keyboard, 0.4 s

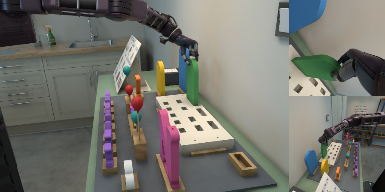R 184 241 994, 11 87 -49, 99 -4 16, 7, tips 13 25 104, 13 53 105, 6 38 53, -9 36 47, -18 35 43. Base. Camera 463, -2 36 93, 100 6 0

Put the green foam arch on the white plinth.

> d1 r3 z3 thumb -2 -13 3 index -2 14 3
